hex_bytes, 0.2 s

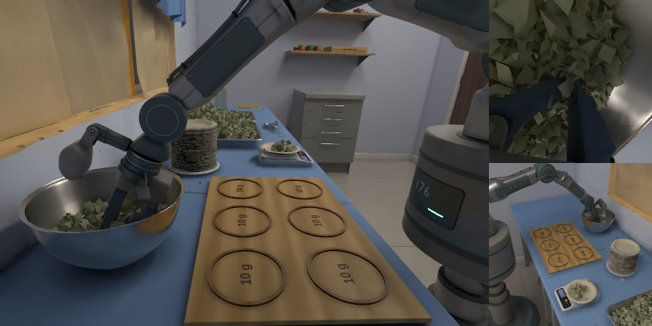R -245 303 444, -46 88 -6, -87 -47 -13, 4. Base. Camera 342, 1 33 94, 100 -3 0

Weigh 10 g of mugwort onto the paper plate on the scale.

8038117E3800800800EBF800800800
